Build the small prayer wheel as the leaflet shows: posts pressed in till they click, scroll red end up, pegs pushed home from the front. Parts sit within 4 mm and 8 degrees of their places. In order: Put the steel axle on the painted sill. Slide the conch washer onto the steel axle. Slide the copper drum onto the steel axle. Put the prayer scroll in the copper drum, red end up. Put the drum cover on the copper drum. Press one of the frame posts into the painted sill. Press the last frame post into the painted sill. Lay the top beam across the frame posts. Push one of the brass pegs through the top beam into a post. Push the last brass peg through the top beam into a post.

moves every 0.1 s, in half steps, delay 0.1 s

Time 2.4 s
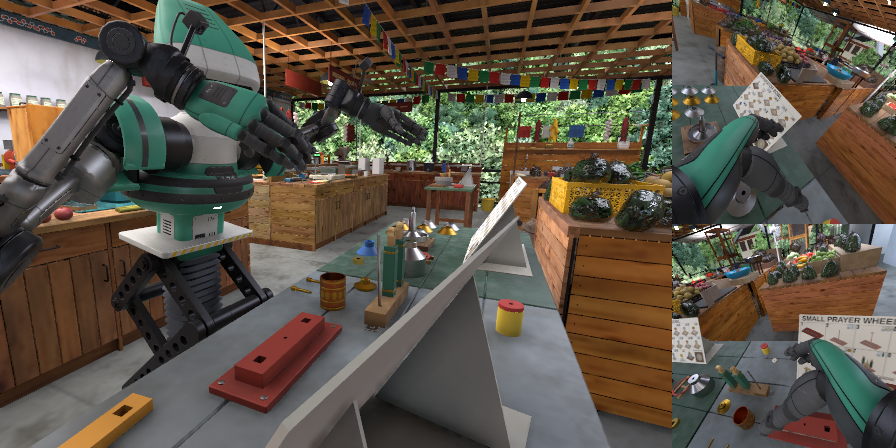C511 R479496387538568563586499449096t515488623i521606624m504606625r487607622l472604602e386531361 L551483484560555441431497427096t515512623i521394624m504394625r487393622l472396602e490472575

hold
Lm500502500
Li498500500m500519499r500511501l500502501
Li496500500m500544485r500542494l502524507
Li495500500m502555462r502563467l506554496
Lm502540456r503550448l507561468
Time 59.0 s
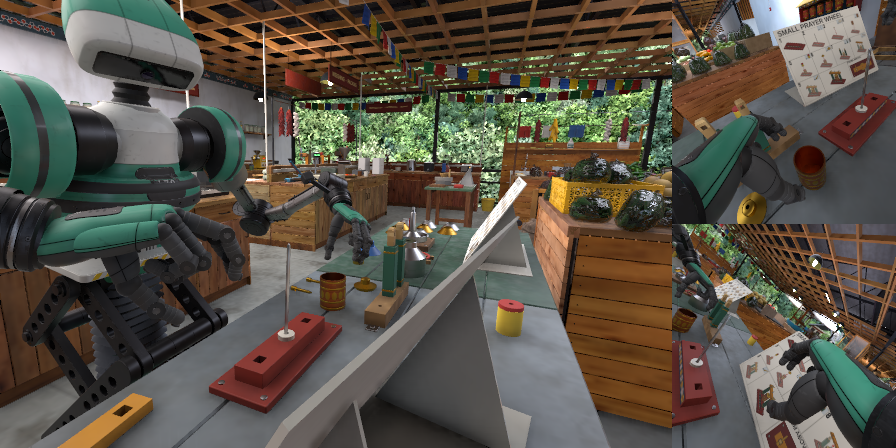C511 R468532335554580526573441534056t515512624i524582625m506583625r490540566l479539560e347531327 L506555442481590460431517570081t515501625i523406625m506405625r490460566l479461560e439548528

L481548470
L482540476
L485530481
L491516489
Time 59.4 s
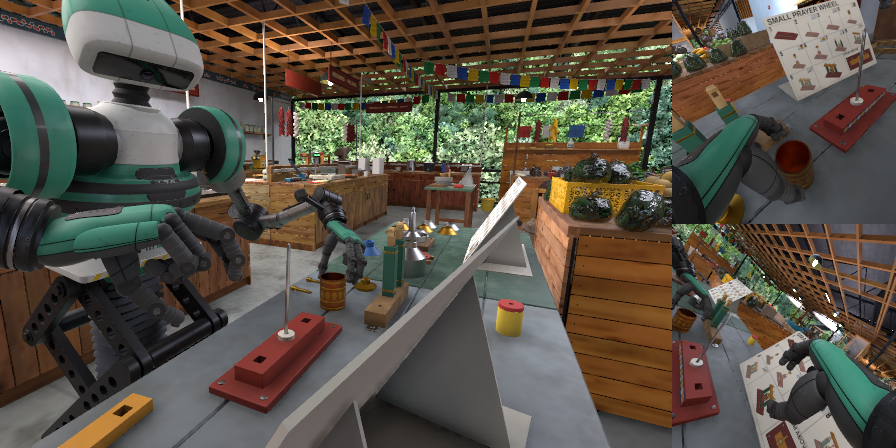C511 R468532335553580526573441534056t515512624i524582625m506583625r490540566l479539560e347531326 L502565436481590460431516570081t515501625i523406625m506405625r490460566l479461560e435552525

hold
L500500500
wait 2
Lt500496500i500505500m500505500
hold
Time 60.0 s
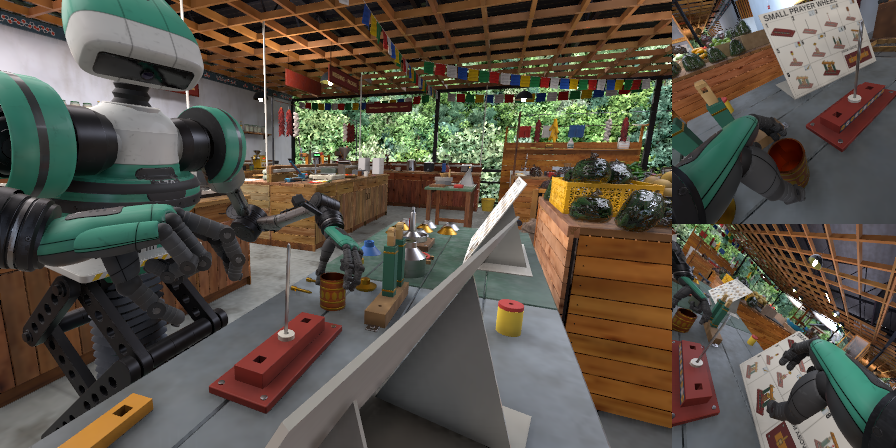C511 R468532335554580526573441534056t515512624i524582625m506583625r490540566l479539560e347531326 L501567435481590460431517570081t515501625i523406625m506405625r490460566l479461560e434552525

Lt500496500i500505500m500505500
Lt500496500i500505500m500505500
Lt500496500i500505500m500505500
Lt500496500i500505500m501505500
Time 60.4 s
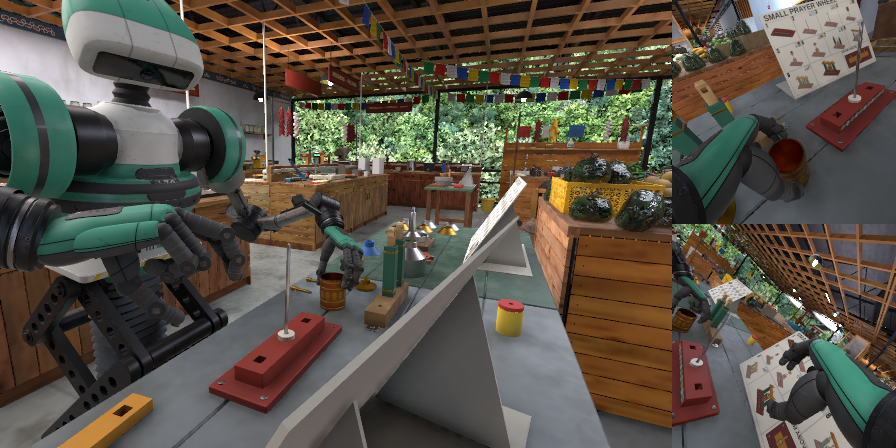C511 R468532335554580526573441534056t515512624i524582625m506583625r490540566l479539560e347531326 L501567435481590460431517570070t515496625i523412625m506412625r490460566l479461560e434552525

Lt500496500i500505500m501505500
Lt500496500i500505500m500505500
Lt500496500i500505500m500505500
Lt500496500i500505500m500505500
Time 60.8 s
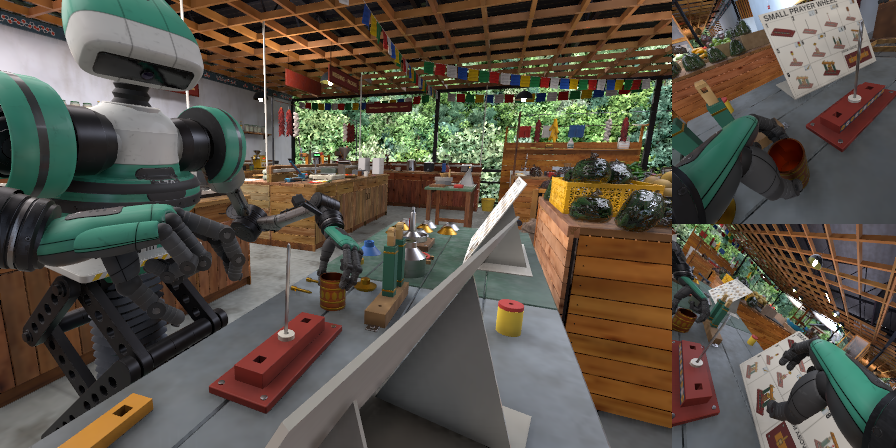C511 R468532335554580526573441534056t515512624i524582625m506583625r490540566l479539560e347531326 L501567435481590460431517570058t515492625i523419625m507418625r490460566l479461560e434552525

Lt500501500i500501500m500505500
Lt500498500m500501500
Lt500492500i500503500m500502500r500500499l500500499
Lt500485499i500506500m500504499r500500497l501500497
Lt500484498i500507499m500506498
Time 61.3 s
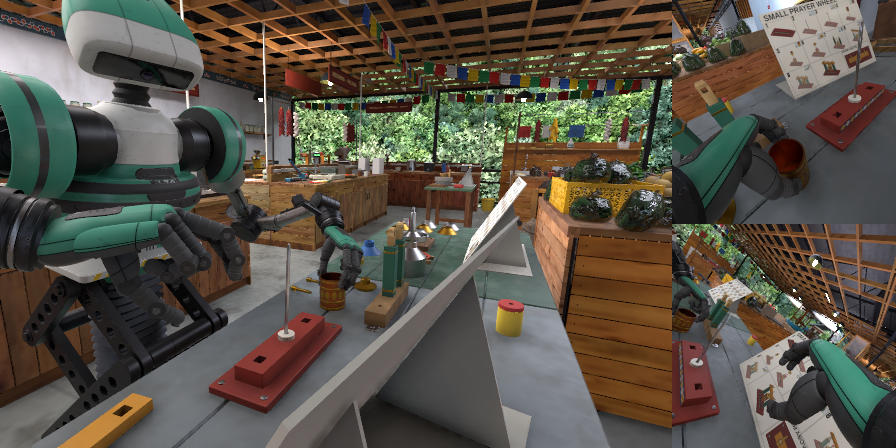C511 R468532335554580526573441534056t515512624i524582625m506583625r490540566l479539560e347531326 L501567435481590460431517570054t515490625i524421625m506421626r490460565l479461559e434552525

Lt501484498i499508499m500508498r500500497l501499497
Li499509499m500509498r500500497l501500497
Lr500500497l500500498
Lr500500497l500500498
L500496500
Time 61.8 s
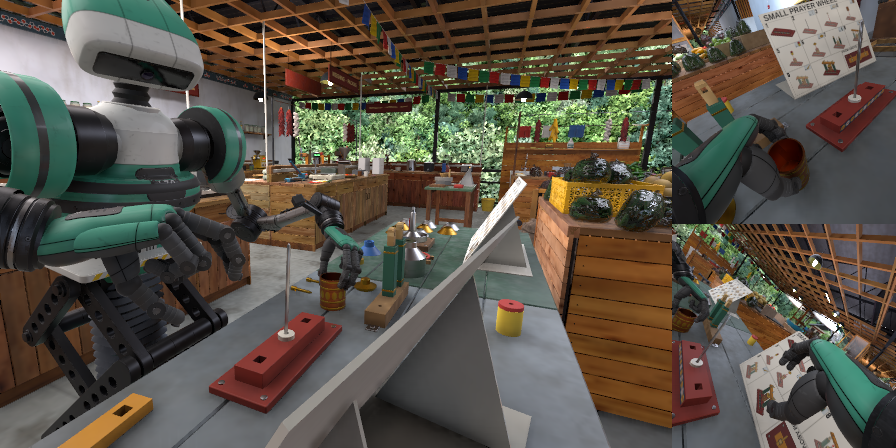C511 R468532335554580526573441534056t515512624i524582625m506583625r490540566l479539560e347531326 L501567435481590460431516570052t515489624i524422625m507422625r490460561l479461555e434552525

L500478500r500499497l500499498
L500454496
L494436475
L490428454r500499499l500499499
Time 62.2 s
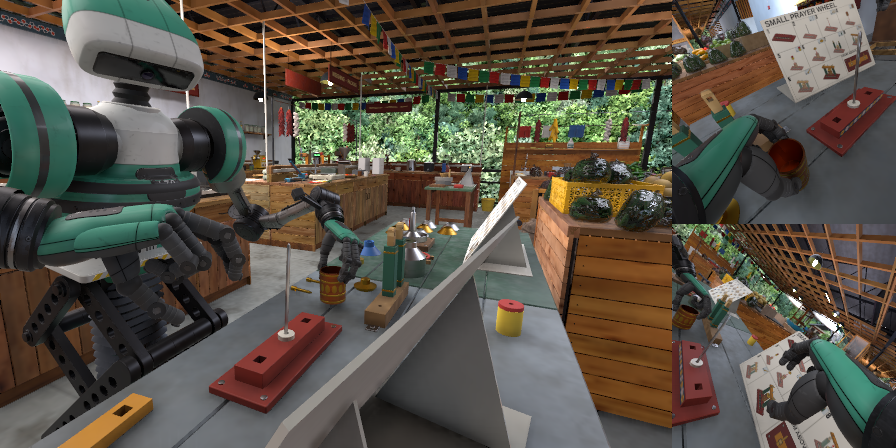C511 R468532335554580526573441534056t515512624i524582625m506583625r490540566l479539560e347531326 L501562434481590460431517570052t515489624i524422625m507422625r490459558l479460553e436552525

L487424435
L485422424
L485424420r499499499l500499499e579502434
L484424418e577500423
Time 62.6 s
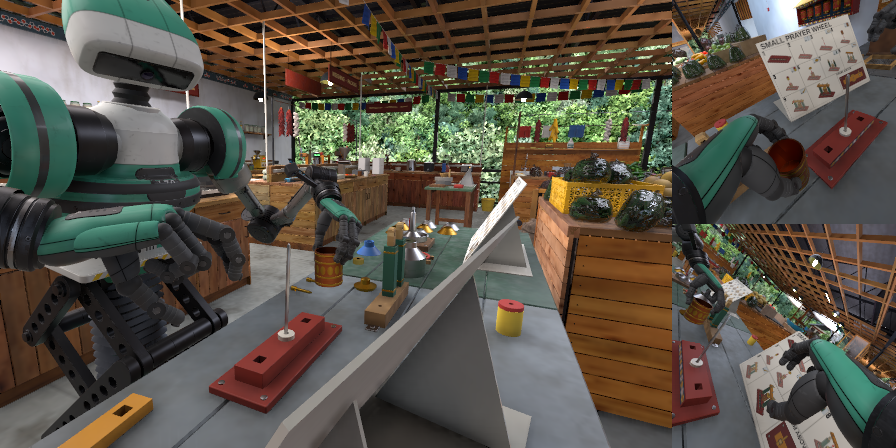C511 R468532335553581526573441534056t515512624i524582625m506583625r490540566l479539560e347531326 L499547421481590461431516570052t515489624i524422625m507422625r490459557l478459552e449552519

L482424419e577494416
L483424421e575486412
L483426421e569478407
L485424420
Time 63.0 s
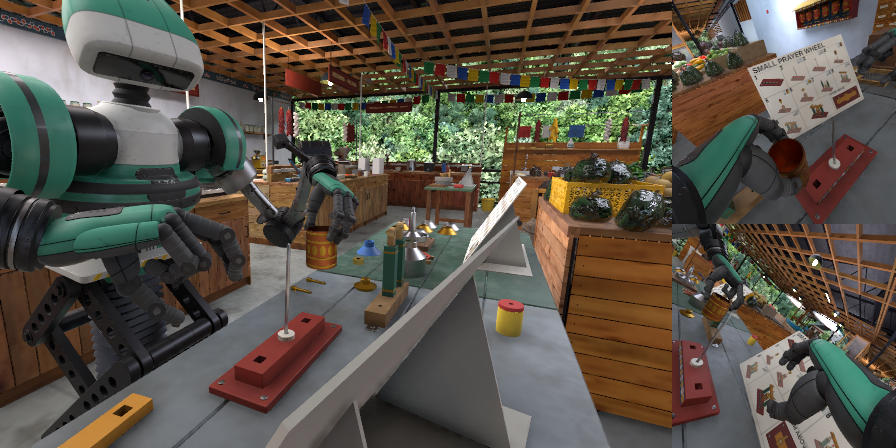C511 R468532335553581526573441534056t515512624i524582625m506583625r490540566l479539560e347531326 L496532405481590461431516570052t515489624i524422625m507422625r490458556l478458551e464551503

L484426423
L484430427
L485442439
L490456454
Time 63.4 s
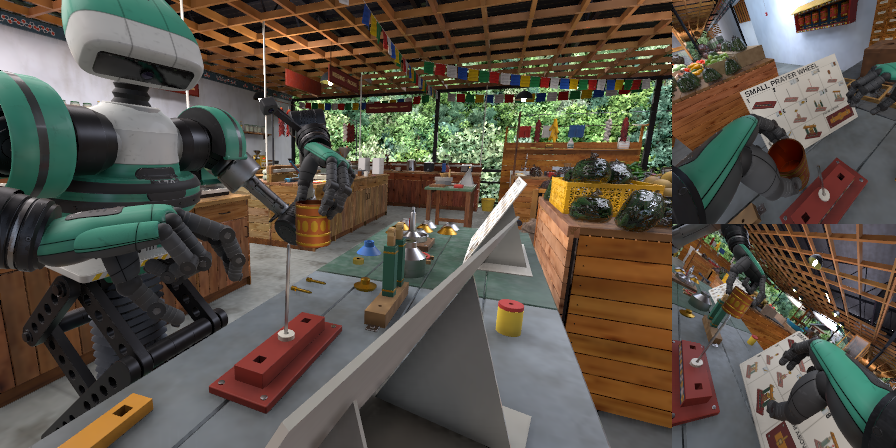C511 R468532335553581526573441534056t515512624i524582625m506583625r490540566l479539560e347531326 L493518389481590461431516570052t515489624i524422625m507422625r490458556l478458551e476544484

L494474475
hold
hold
hold
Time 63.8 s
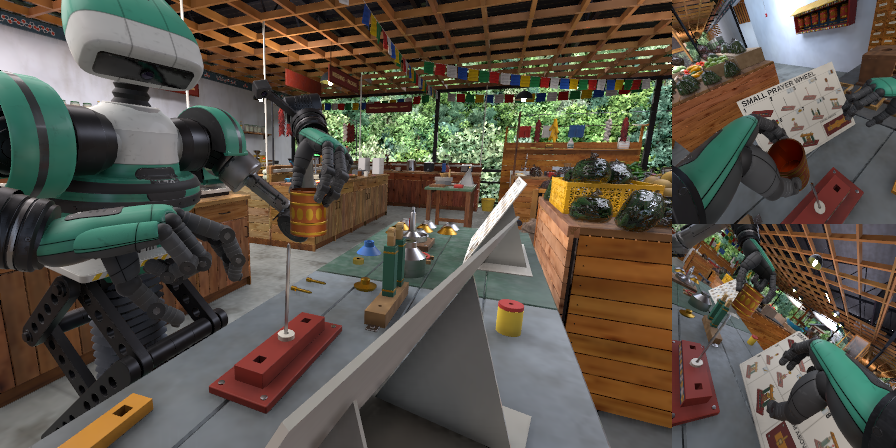C511 R468532335553580526573441534056t515512624i524582625m506583625r490540566l479539560e347531326 L492514385481590461431516570052t515489624i524422625m507422625r490458556l478458551e479540476

hold
L476500496501500502500
L454504494502500503500
L455510493504500502500
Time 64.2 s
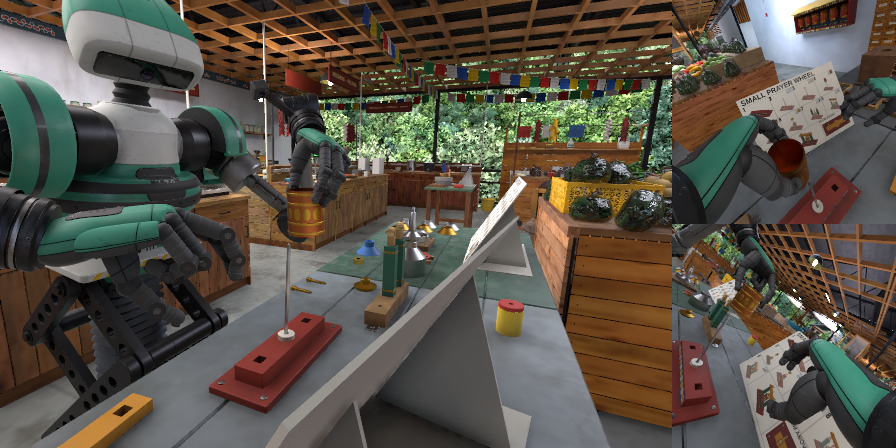C511 R468532335553581526573441534056t515512624i524582625m506583625r490540566l479539560e347531327 L489514384481590461431516570052t515489624i524422625m507422625r490458556l478458551e479540476

L473516496
L490512499
hold
hold
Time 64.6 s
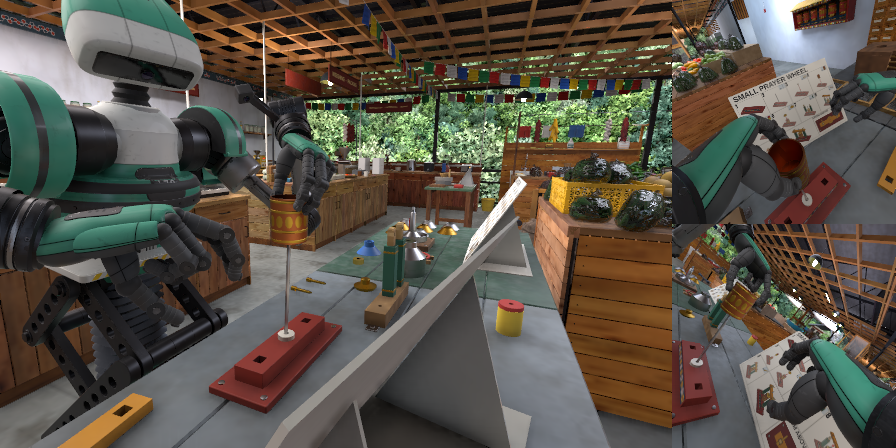C511 R468532335554580526573441534056t515512624i524582625m506583625r490540566l479539560e346531327 L484517384480590462430514570052t515489624i524422625m507422625r490458556l478458551e478541475

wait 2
L500502500
L500506500
L500510500
L498510501498500501500
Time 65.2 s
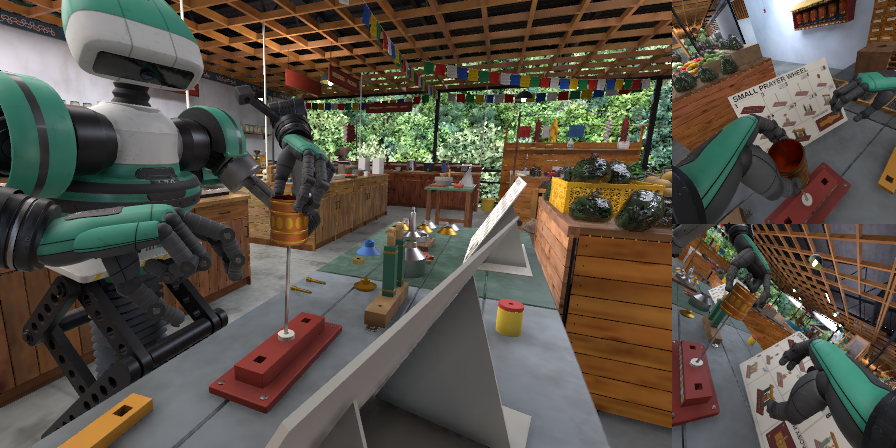C511 R468532335554580526573441534056t515512624i524582625m506583625r490540566l479539560e347531327 L484518384480590462431514570052t515489624i524422625m507422625r490458556l478458551e477542476

L498510501
L500510500t502484499m499507499r500499499
L500506500
hold
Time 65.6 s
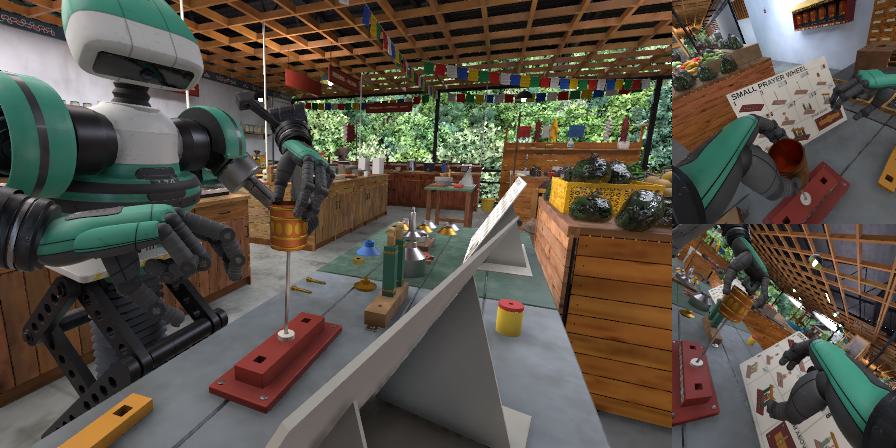C511 R468532335554580526573441534056t515512624i524582625m506583625r490540566l479539560e347531327 L484520384480590461431514570052t515489624i524422625m506422625r490458556l478458551e476543477

hold
hold
L496518500
L490538499
